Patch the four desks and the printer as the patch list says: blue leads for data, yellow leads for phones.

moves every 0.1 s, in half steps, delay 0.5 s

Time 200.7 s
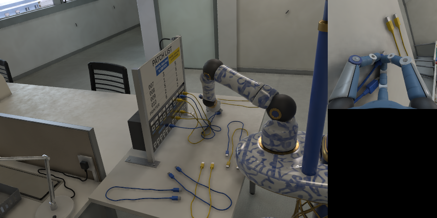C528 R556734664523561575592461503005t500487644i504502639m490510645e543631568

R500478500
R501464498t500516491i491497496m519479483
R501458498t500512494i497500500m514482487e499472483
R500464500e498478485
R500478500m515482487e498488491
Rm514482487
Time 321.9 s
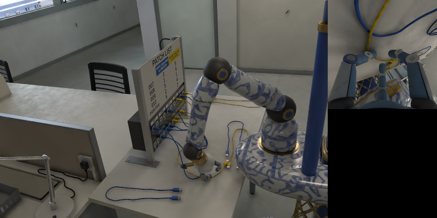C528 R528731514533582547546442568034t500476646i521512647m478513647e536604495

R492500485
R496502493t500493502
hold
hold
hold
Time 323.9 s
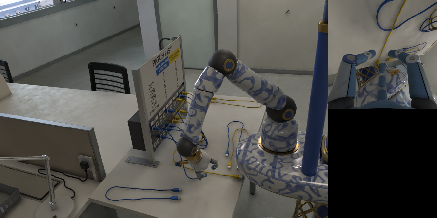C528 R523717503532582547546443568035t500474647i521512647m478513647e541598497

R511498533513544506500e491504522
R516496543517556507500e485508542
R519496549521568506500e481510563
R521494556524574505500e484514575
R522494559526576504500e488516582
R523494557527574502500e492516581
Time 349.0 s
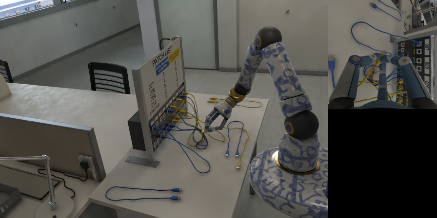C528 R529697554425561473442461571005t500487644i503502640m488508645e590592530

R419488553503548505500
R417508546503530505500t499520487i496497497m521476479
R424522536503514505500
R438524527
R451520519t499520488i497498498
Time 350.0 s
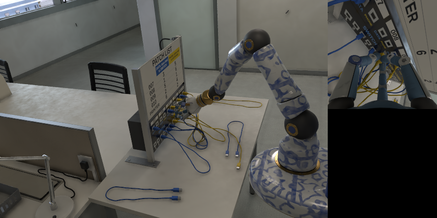C528 R495690580423554535511458590005t500487644i503502640m488508645e577590522

Rt499516491i492496494m517482486
Rt499509495i496499497m510488492
R498500501t499509496i501502500m509487493
Rt499511494i502501501m511485491
R495500503t499514493i498499499m514483488
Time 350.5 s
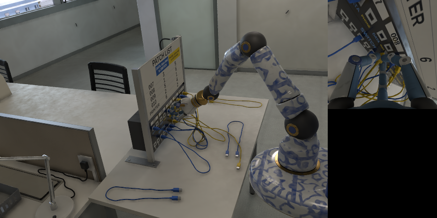C528 R491692581425557534510458590007t500487645i506502642m488508645e574593524

Rt499510495i498499499m510488492
R496500501t499510495
R498500501t499510495i502501501m510486492
R498500501t499512494i498499499m513484490
Rt499514492i495498497m515483488
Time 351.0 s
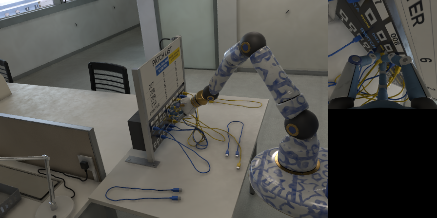C528 R490692581425557534510458590007t500486645i505503641m488508645e574593524

Rt499510495i499500499m510487492
Rt499510495i502501501m510486492
Rt499512494i499499500m512484490
Rt499514492i496497497m515483487
Rt499513494m513485490
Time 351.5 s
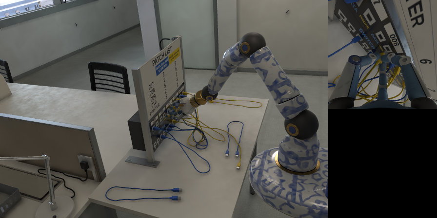C528 R489692582425557534510458590006t500486645i504502641m488509645e574594524

Rt499513493i497499498m514483489
Rt499514492i497498498m515483488
R495498503499500498500t499515492i497499499
R490498505497502495500t499514492
R489498507497502495500t499514492m515482488
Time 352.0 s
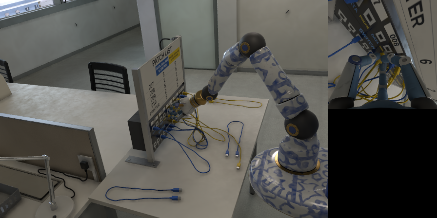C528 R489692582425557534510458590006t500486645i504502640m488508645e574594524

R489498503
R491498503
R490500505
R493500504
R493498504
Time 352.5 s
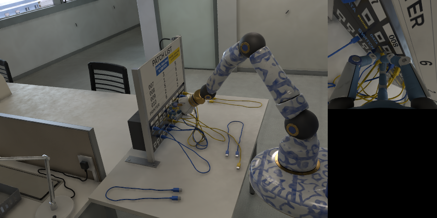C528 R488692583427559534509459591005t500486645i503501640m488508645e574594524

Rt499517491i495497497m518481485
Rt499519489i493496495m520480483
Rt499521487i491495493m523479480
Rt499521487
R496502501t499521487
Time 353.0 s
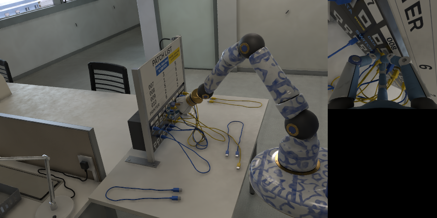C528 R486692584427560534509459591005t500486645i503501640m487508645e573595525

R491502503t499521487
R486500504
R486500504
R488502505
hold
Rt499520488i493496496m522479481
R488502505t499519488m523479480
Rt499520488
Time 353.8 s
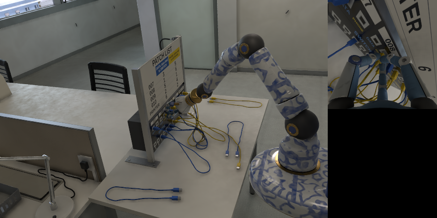C528 R485692584427560534509459591004t500487645i502501639m488508645e573595526

Rt499520488m523479480
R488502505t499521488
Rt499520488
Rt499520488m522479480
Rt499520488i494496496
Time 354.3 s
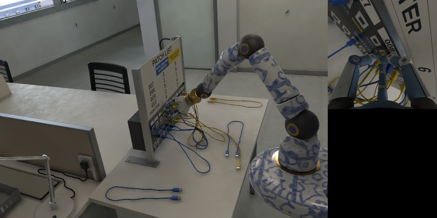C528 R484692584427560534509459591004t500486645i502501638m487507645e573596526

Rt499520488m522479481
Rt499516491i495497497m520485486
R491502502t500507497i498499499m507493496
R496502501t500499500i500501500m499500500
R498504499i501501500m499500500
R501504498
R510502495501500504500
R519500491502500507500
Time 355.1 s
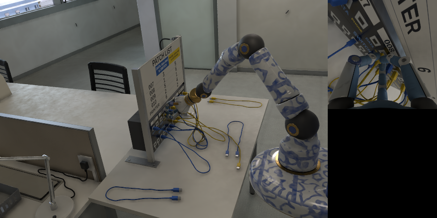C528 R484691584427560534509459591005t500486645i502500638m487507645e573596526

R524504489505498510500
R524506489506498514500m501498499
R516506494506500514500i504502502m500499500
R507504498507500512500t500498501i508505505m499501501
R502504499504498507500t500497501i510506506m498502501
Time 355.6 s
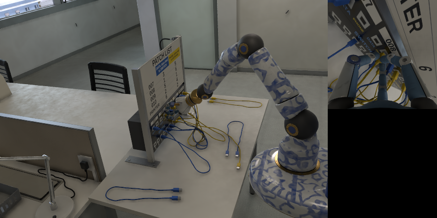C528 R486692583426558534510459591008t500484645i503501639m486509646e573595526

R500502500t500497502i509506506
R500500500499500502500t500498501i507504503
Ri504502502
hold
Rt500502500i500500501m501499500
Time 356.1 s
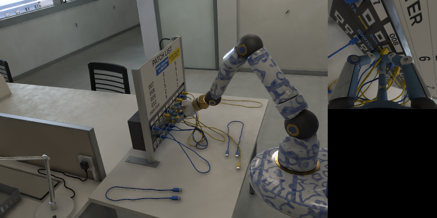C528 R490693582420547536514456588012t500484645i507504641m485508646e572596525

Rt500504500i497498500m503498500
Rt500504500i496498500
Rt500504500i496498500m504498500
Rt500504500i496498500m504498500
Rt500502500i499499500m502499500
Rt500504498i494497497m505497497
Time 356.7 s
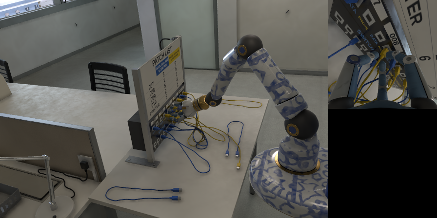C528 R490693582419546536514456589020t500482646i516509646m485509646e572596526

Rt500501500i499499500m501499500
Rt500503499i496498498m504497498
Rt500504499i496497498m505497498
Rt500504498i495497497
R498500501t500504498m505497497
hold
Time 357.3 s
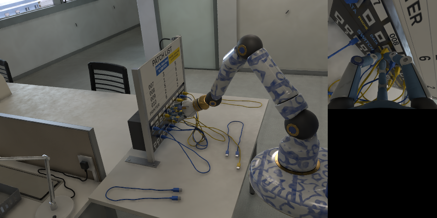C528 R490693582419546536514456589006t500489646i509505645m490506645e572596526

R495498503
R491498503
R488500505m505497498
R488500505
R486500506i498499500
R486500506t500505498i497499499m507496497
R486500504t500506497i498499499m508495495
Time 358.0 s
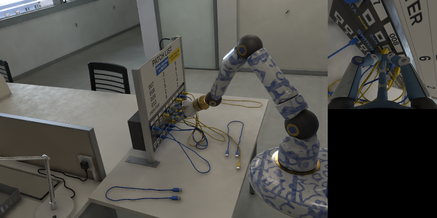C528 R490693582419547536514456589001t500490645i505503643m491505645e572596526

R484502504t500504498i501501501m506497497
R484502504502500501500
hold
hold
R484500506
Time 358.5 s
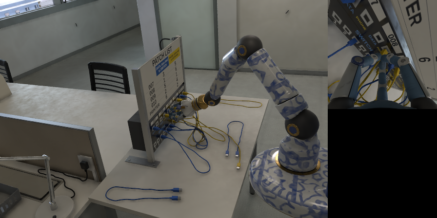C528 R488693583419547536514456589000t500490646i503501642m490505646e571597526

hold
R481502507
hold
hold
R479502506
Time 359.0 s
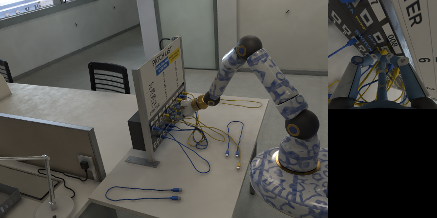C528 R488693583420547537514455588001t500489646i502501641m490505645e571597526

hold
R477502508
hold
R479504506
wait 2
R489504503t500503499i504502503m506498498
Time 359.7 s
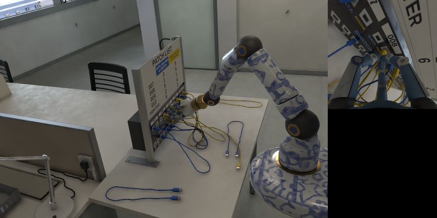C528 R488692583420547537514455588001t500489646i502500641m489505645e571597526

R494504500t500497500i510506505m499502500
R496504499t500489501i517510506m492506501
R499504498t500487501i520511505m489507501
R502502499t500489501i522512506
R504498499t500495500i522512506
R514496494499500498500i507504502m498501500
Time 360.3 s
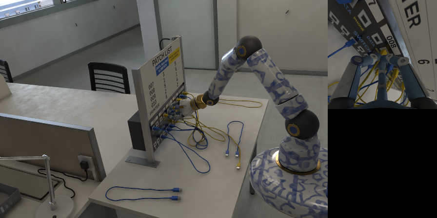C528 R487692583420547537514455588001t500489646i502501641m489505646e571597526

R527490487497500495500i500500501
R544484480496500493500i497498500
R560478474497500491500
R579474465496496486500
R594476459494488486500e563454458
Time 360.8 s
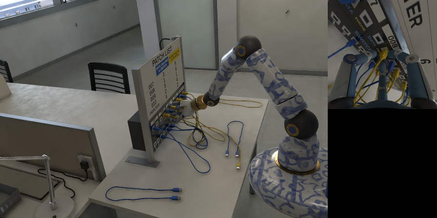C528 R488693583419546537514455588034t500475647i522513646m479512647e571597526

R596492458497472489500
R592512459498454491500
R585528461498444493500
R579536461497438495500
R575538460499436498500
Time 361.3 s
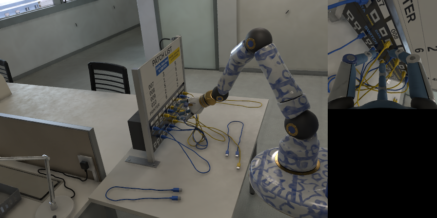C528 R501688577423553535510457590035t500475647i523513647m479512647e580588520

R574538462499436498500
R577538460499434498500
R575538460499436498500
R572538461499436498500
R570536461499436498500
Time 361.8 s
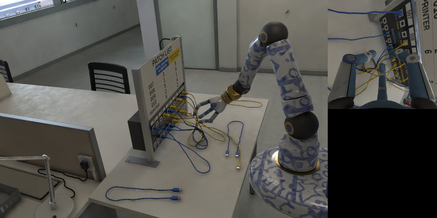C528 R525691564419559502471458586035t500475647i522513647m479512647e593586522

R570536461501436496500
R571536459501436496500
R569540458501436498500e488534528
R565546457501438498500e486534527
R547558462501452498500
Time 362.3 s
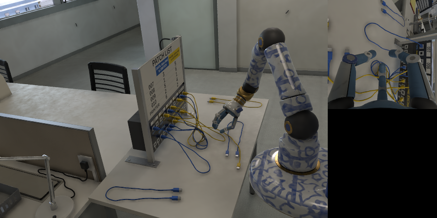C528 R545701552432560457428459556035t500475647i522513647m478513647e595595535

R527570464501468498500
R512564474501484498500e463542520
R503546484e467530511
R498526491
hold
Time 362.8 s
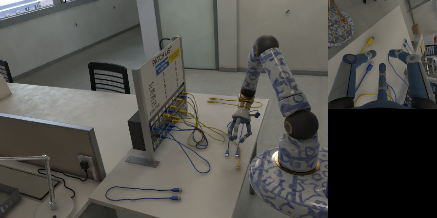C528 R565711541466561428409459508035t500475647i522513647m478512647e592604543

hold
hold
R480512469501504498500t500502499i496498498m503498499
R463526443501508498500t500506498i492495497m507496497
R468530453501508498500t500502500i497498499m502499499
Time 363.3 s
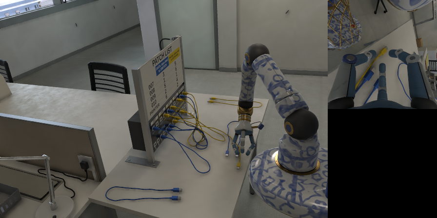C528 R568725535478561424409460495035t500475647i522513647m478513647e585613548

R484530476t500505499i494497498m506496498
R494524492t500498502i503502502m497502502
R497516497t500498501
R500508500
Rt500495501
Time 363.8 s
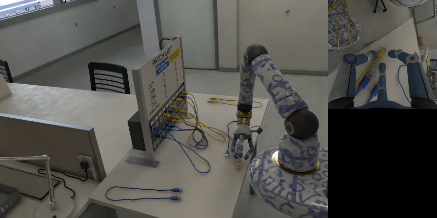C528 R564728528476562425408461497029t500477646i519511646m481511646e583613547

Rt500494502m496501501
Rt500493502
Rt500497502i497498499m499498501
Rt500504502i492496500m505495501
Rt500508502i490494500m508494501
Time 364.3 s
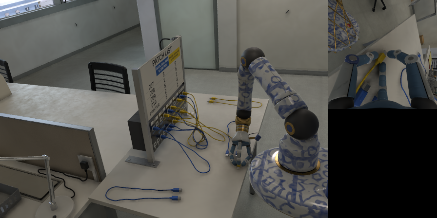C528 R562733525475562425408461498026t500481645i519511647m483511646e581616549

Rt500501500i495497498m504496498
R498504499t500509495i485491490m514490490
Rt500516490i478487483m524484481
Rt500519489i478487483m525483481
Ri484491488m523482482
Ri486492491
R500504500i488493492
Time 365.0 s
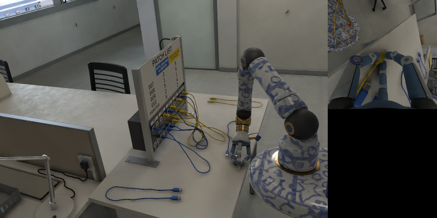C528 R562733525475562425408461498014t500486646i512507647m487510648e581616549

Rt500518489i489493493m523482481
R500506500500500500500
hold
hold
R500500500i489493494m523481481
R500492500
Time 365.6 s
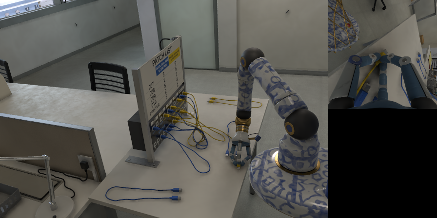C528 R562733525475562425408461499005t500487645i503502639m489509645e581616549

R500478500e511478491
R502464501i490494494m523480481
R502460501t500513492i497498498m516483486
R500464500t499512493i499499500m515483488
R500478500
R500492500t499513493
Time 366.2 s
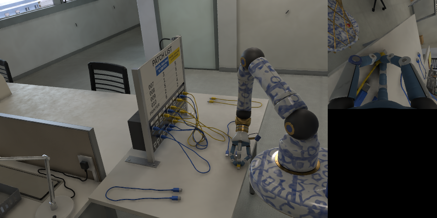C528 R562733525475561425408461499004t500487644i502501640m489509645e581616548

hold
hold
R501484502
R501466511500502500500
R500452529500508500500t499514492m515483487
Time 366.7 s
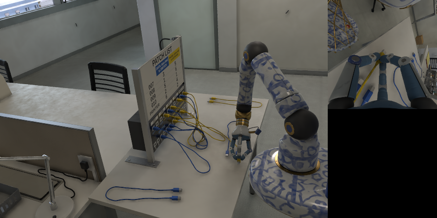C528 R562724525475562426408461498005t500486645i503501640m488508645e583609544

R496446549499518502500
R490456576498534501500t499515491i498498498m516482486
R483468599498546501500t499517490i495497497m519480484e535504515
R479476611497550503500t499520488i493495495m521479481e536510519
R479478611499550504500t499520487i492495494m522478479e530512517
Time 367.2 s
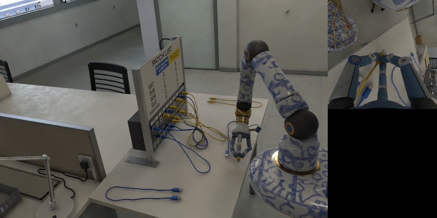C528 R562721526475562426408461499005t500486645i503501641m488508645e583606543

R479480611499552502500t499521487
R479478611499554502500t499520487i493495495
R477478610499554504500
R477480610501554504500
R477480610501554502500
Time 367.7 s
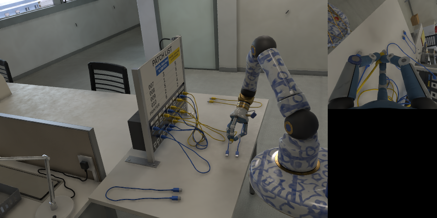C528 R558710548452561437413461528005t500486644i503501641m488508645e591604543

R477478610501554502500t499520487i494496496
R475478610501552502500e507502504
R475478611501554502500t499520488i495496497m523477479
R475478610501554504500
R476480608501554502500t499520488m523477478
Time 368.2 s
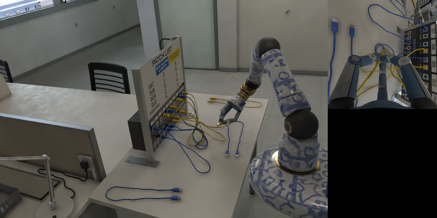C528 R551704578427559465436460565005t500487644i503501640m488508645e595606546

R473482609501554502500t499519488
R470486608503552503500t499520488
R462502591503542503500t499520488i496497497
R456522568503530503500t499520488m523476478
R455534547503516503500t499520488
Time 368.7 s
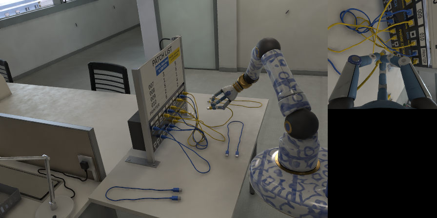C528 R544698609419558502473459587005t500487644i503501640m488508645e595607547

R458538529501508502500t499519488i496497498
R463540520501504502500t499519488m522476478
R466538515503502503500t499519488i497497498
R467536513t499520487
R469532512t498518489i500499500m520477480
